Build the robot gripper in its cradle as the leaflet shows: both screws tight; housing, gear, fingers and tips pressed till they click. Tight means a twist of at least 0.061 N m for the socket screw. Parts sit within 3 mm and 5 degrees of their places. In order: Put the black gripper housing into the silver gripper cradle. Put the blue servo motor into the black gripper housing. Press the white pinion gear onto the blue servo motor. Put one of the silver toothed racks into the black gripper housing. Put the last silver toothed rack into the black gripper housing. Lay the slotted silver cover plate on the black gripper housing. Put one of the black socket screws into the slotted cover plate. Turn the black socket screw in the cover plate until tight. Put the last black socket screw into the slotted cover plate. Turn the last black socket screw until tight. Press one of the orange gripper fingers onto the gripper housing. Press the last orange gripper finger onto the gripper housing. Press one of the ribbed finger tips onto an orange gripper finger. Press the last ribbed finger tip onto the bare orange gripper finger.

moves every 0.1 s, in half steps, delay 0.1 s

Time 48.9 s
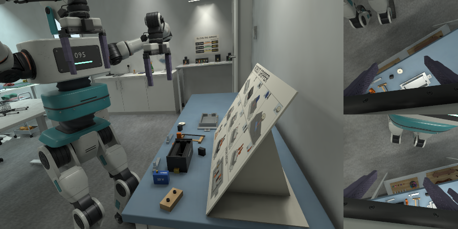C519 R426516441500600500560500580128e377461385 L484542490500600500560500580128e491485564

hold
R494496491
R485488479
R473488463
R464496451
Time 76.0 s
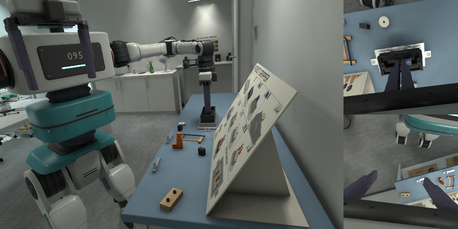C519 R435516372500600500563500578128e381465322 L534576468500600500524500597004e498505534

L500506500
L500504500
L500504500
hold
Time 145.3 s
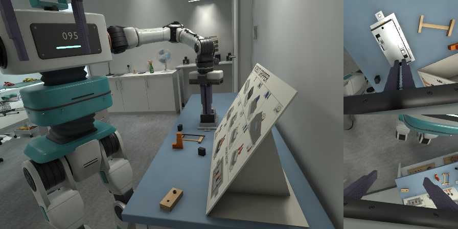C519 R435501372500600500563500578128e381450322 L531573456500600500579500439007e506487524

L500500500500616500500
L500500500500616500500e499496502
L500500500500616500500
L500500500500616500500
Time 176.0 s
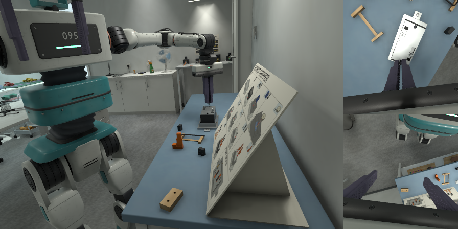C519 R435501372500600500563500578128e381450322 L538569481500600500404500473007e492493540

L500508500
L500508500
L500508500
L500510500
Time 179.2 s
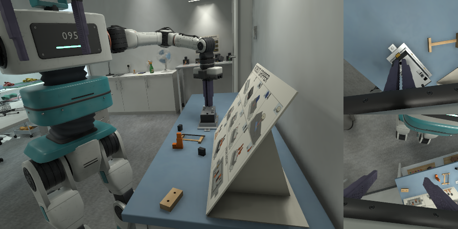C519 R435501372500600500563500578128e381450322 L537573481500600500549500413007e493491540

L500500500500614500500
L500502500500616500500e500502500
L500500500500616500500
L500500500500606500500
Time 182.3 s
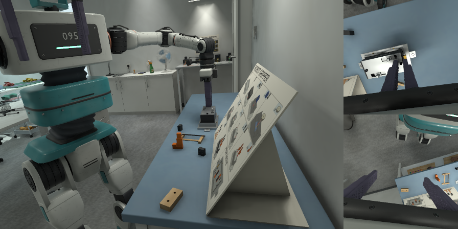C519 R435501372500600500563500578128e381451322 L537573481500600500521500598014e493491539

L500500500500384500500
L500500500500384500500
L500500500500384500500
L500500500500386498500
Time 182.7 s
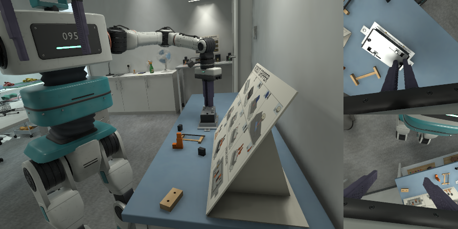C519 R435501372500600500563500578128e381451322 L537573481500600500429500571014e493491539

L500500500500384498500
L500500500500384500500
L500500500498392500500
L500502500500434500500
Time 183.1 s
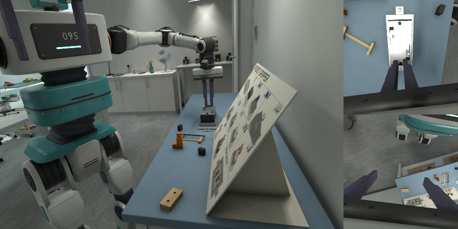C519 R435501372500600500563500578128e381451322 L537573481500600501400500501014e493491539

L500500500500478500500
hold
L500500500
L500500500500500500500
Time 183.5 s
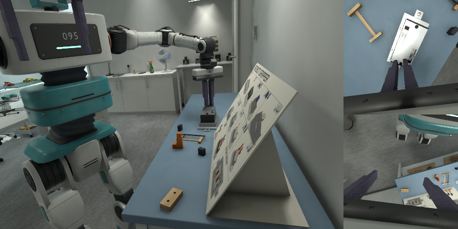C519 R435501372500600500563500578128e381451322 L537573481500600500404500472014e493491539

hold
L500500500500502500486
hold
L500500500500530500500
L500500500500576500500
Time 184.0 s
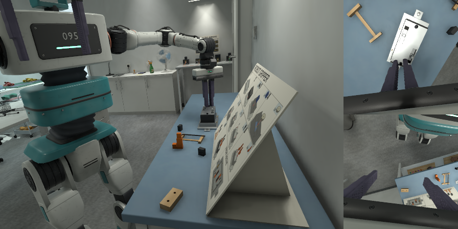C519 R435501372500600500563500578128e381451322 L537573481500600500402500481007e493491539

L500500500500604500500
L500500500500614500500
L500500500500616500500
L500500500500616500500
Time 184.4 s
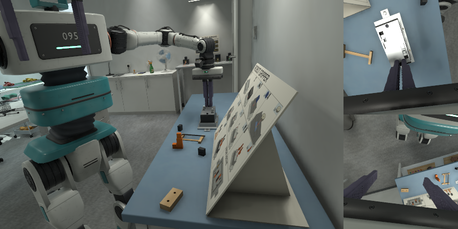C519 R435501372500600500563500578128e381451322 L537573481500600500420500560007e493491539

L500500500500616500500
L500500500500616500500
L500500500500616500500
L500500500500616500500
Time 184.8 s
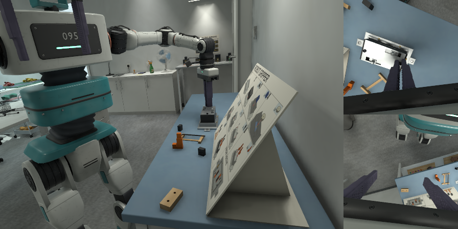C519 R435501372500600500563500578128e381451322 L537573481500600500496500600007e493491539

L500500500500616500500
L500500500500616500500
L500500500500616500500
L500500500500616500500
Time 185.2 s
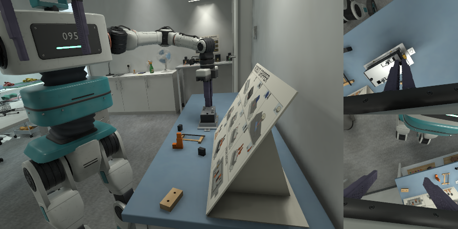C519 R435501372500600500563500578128e381451322 L537573481500600500575500566007e493490539

L500500498500616500500
L500500498500614500500
L500500498500616500500
L500500498500616500500
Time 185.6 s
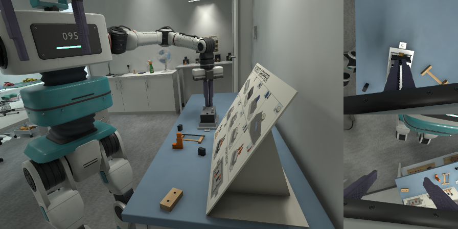C519 R435501372500600500563500578128e381451322 L537573481500600500600500495007e493490539

L500500498500616500500
L500500498500616500500
L500500498500616500500
L500500498500616502500
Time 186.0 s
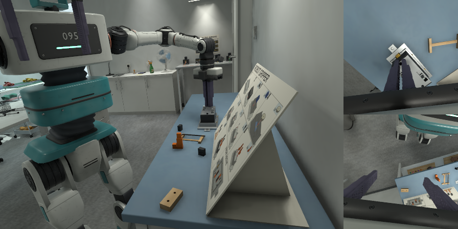C519 R435501372500600500563500578128e381451322 L538573481500600500559500420007e493490539

L500500500500616502500
L500500500498616500500
L500500500498614500500
L500500500500614500500
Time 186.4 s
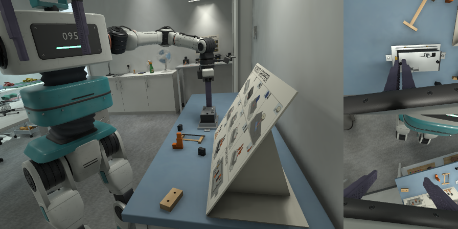C519 R435501372500600500563500578128e381451322 L538573481500600500465500406007e493490539

L500500500500590500500
L500500500500544500500
hold
hold
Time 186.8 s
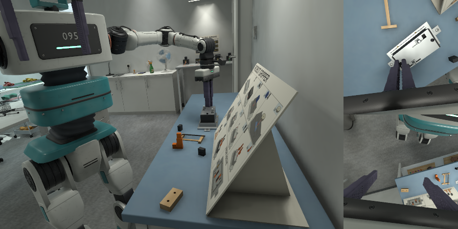C519 R435501372500600500563500578128e381451322 L538573481500600500430500428007e493490539

L500500500500498500510
L500500500500490500507
L500500500500450500500
L500500500500406500500
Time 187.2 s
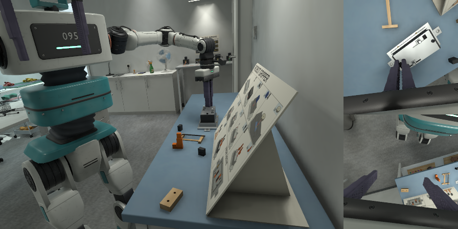C519 R435501372500600500563500578128e381451322 L538573481500600500437500423014e493490539

L498500500500388500500
L500500500500384500500
L500500500500384500500
L500500500500384500500
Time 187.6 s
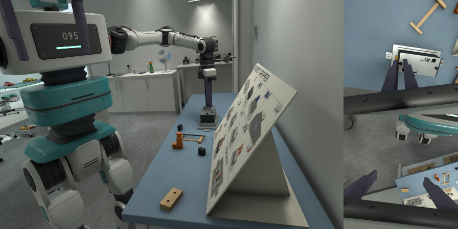C519 R435501372500600500563500578128e381451322 L537573481500600500516500401014e493490539

L500500500500384500500
L500500500500384500500
L500500500500384500500
L500500500500384500500
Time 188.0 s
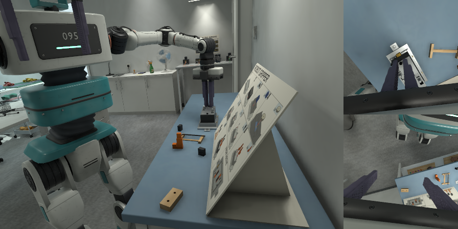C519 R435501372500600500563500578128e381451322 L537573481500600500591500460014e493490539

L500500500500384500500
L500500500500384500500
L500500500500384500500
L500500500500384500500
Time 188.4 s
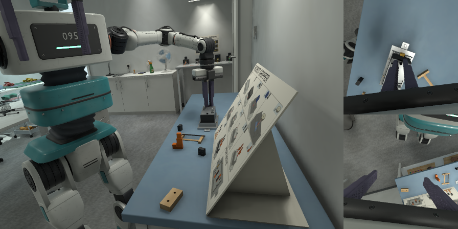C519 R435501372500600500563500578128e381451322 L537573481500600500594500535014e493490539

L500500500500384500500
L500500500500384500500
L500500500500384500500
L500498500500384500500
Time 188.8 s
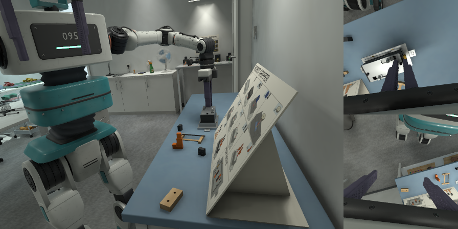C519 R435501372500600500563500578128e381451322 L537573481500600500532500595014e493490539

L500498500500384500500
L500500500498384500500
L500502500498384500500
L500500500500384500500
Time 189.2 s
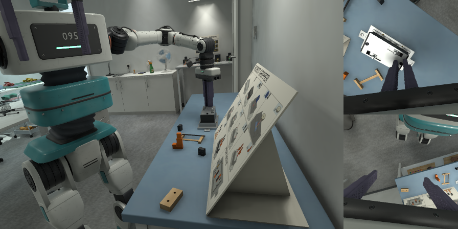C519 R435501372500600500563500578128e381451322 L537573481500600500447500585014e493490539

L500500500500384500500
L500500500500384500500
L500500500500384500500
L500500500500392500500
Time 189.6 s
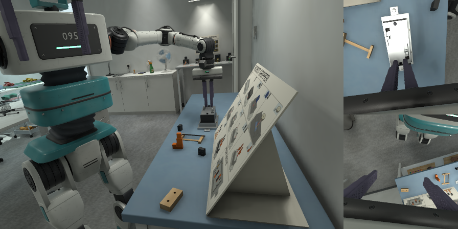C519 R435501372500600500563500578128e381451322 L537573481500600500401500512014e493490539

L500500500500434500500
L500500500500478500500
hold
hold
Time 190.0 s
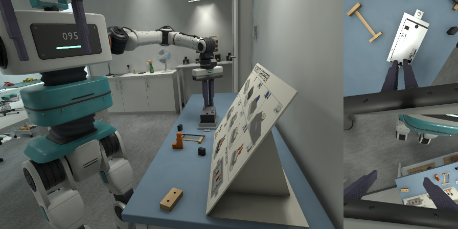C519 R435501372500600500563500578128e381451322 L537573481500600500404500472014e493490539

L500500500500502500486
L500500500500512500500
L500500500500552500500
L500500500500594500500
L500500500500612500500
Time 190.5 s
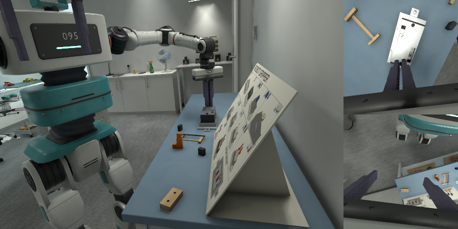C519 R435501372500600500563500578128e381451322 L537573481500600500400500499007e493490539

L500500500500616500500
L500500500500616500500
L500500500500616500500
L500500500500616500500
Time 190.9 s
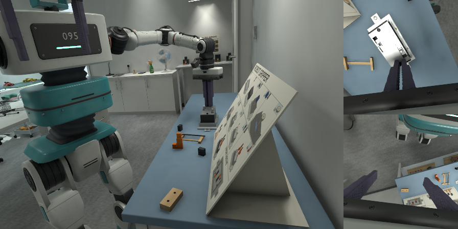C519 R435501372500600500563500578128e381451322 L537573481500600500428500569007e493490539

L500500500500616500500
L500500500500616502500
L500500500500614502500
L500500500500614500500
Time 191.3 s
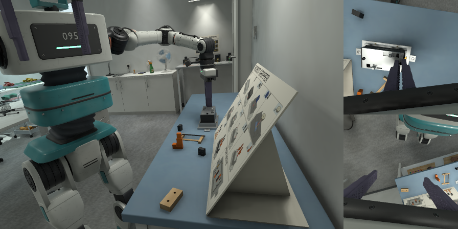C519 R435501372500600500563500578128e381451322 L537573481500600500508500600007e493490539

L500500500500616498500
L500500500500616500500
L500500500500616500500
L500500500500616500500
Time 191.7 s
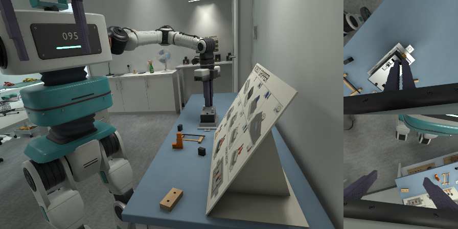C519 R435501372500600500563500578128e381451322 L537573481500600500582500558007e493490539

L500500500500616500500
L500500500500616500500
L500500500500616500500
L500500500500616500500
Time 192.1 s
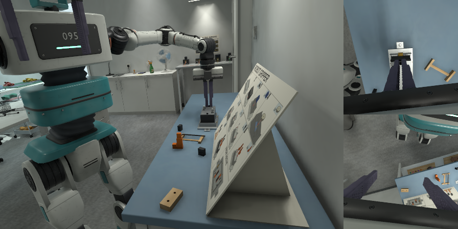C519 R435501372500600500563500578128e381451322 L537573481500600500596500473007e493490539

L500500500500616500500
L500500500500616500500
L500500500500616500500
L500500500500616500500
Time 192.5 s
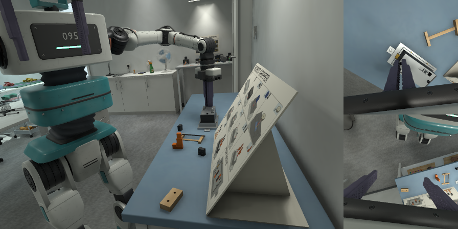C519 R435501372500600500563500578128e381451322 L537573481500600501530501405007e493490539

L500500500498616500500
L500500500498616500500
L500500500500606500500
L500500500500566500500
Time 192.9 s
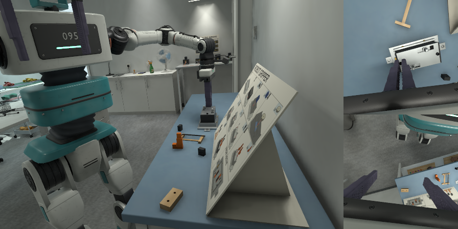C519 R435501372500600500563500578128e381451322 L537573481500600500446500416007e493489539

L500500500500524500500
hold
hold
L500500500500498500510
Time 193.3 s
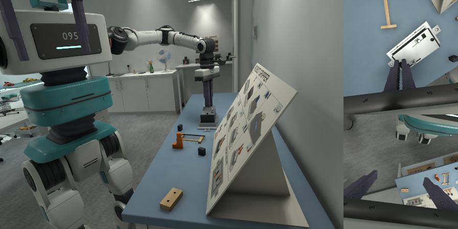C519 R435501372500600500563500578128e381451322 L537573481500600500430500428007e493489539

L500500500500490500507
L500500500500450500500
L500500500500406500500
L500500500500386500500
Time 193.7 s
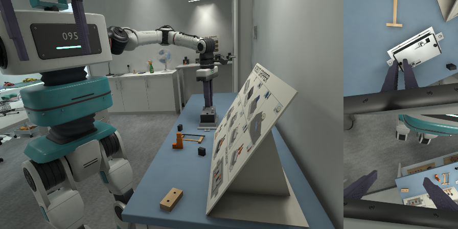C519 R435501372500600500563500578128e381451322 L537573481500600500462500408014e493489539

L500500500500384500500
L500500500500384500500
L500498500500384500500
L500498500500384500500
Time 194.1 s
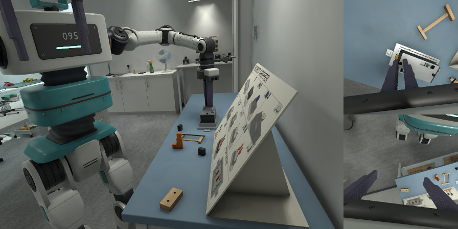C519 R435501372500600500563500578128e381451322 L537573481500600500537500407014e493489539

L500500500500384500500
L500500500500384500500
L500500500500384502500
L500500500500384502500
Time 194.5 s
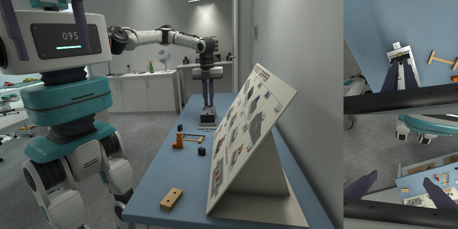C519 R435501372500600500563500578128e381451322 L537573481500600500598500481014e493489539

L500500500500384500500
L500500500500384500500
L500500500500384500500
L500500500500384500500
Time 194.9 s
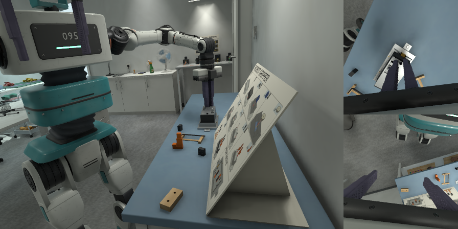C519 R435501372500600500563500578128e381451322 L537573481500600500583500555014e493489539

L500500500500384500500
L500500500500384502500
L500500500500384502500
L500500500500384500500
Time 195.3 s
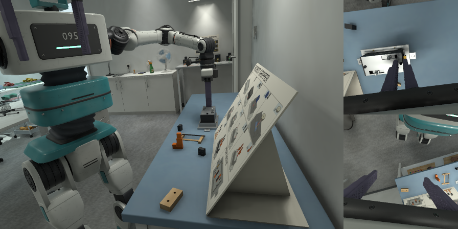C519 R435501372500600500563500578128e381451322 L537573481500600500510500599014e493489539

L500500500500384500500
L500500500500384500500
L500500500500384500500
L500500500500386500500
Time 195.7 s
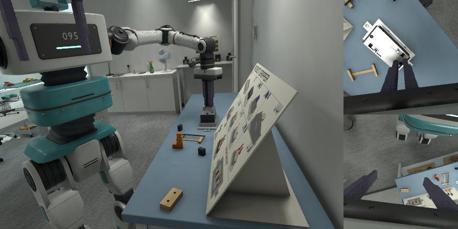C519 R435501372500600500563500578128e381451322 L537573481500600500422500562014e493489539

L500500500500386500500
L500500500500384500500
L500500500500392500500
L500500500500432500500
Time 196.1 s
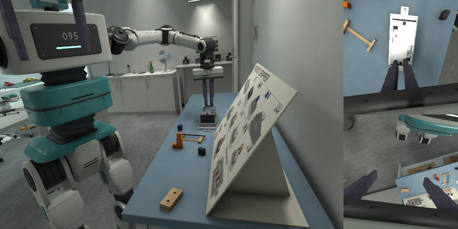C519 R435501372500600500563500578128e381451322 L537573481500600500402500482014e493489539

hold
hold
hold
L500500500500502500486
L500500500500512500500
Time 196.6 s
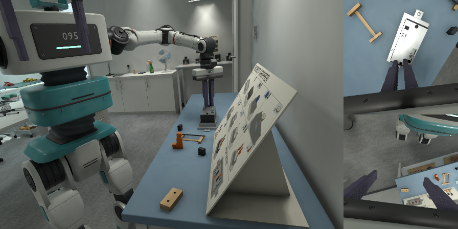C519 R435501372500600500563500578128e381451322 L537573481500600500404500472014e493489539

L500500500500552500500
L500500500500594498500
L500500500500612500500
L500500500500616500500
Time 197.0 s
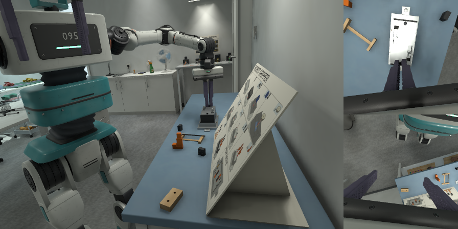C519 R435501372500600500563500578128e381451322 L537573481500600500402501521007e493489539

L500500500500616500500
L500500500500616500500
L500500500500616500500
L500500500500614500500
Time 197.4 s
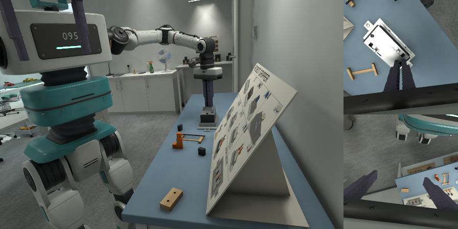C519 R435501372500600500563500578128e381451322 L537573481500600500445500583007e493488539

L500500500500614500500
L500500500500616500500
L500500500500616500500
L500500500500616500500
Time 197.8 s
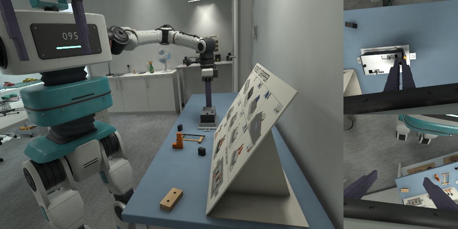C519 R435501372500600500563500578128e381451322 L537573481500600500529500596007e493488539

L500500500500616500500
L500500500500616500500
L500500500500616500500
L500500500500616500500
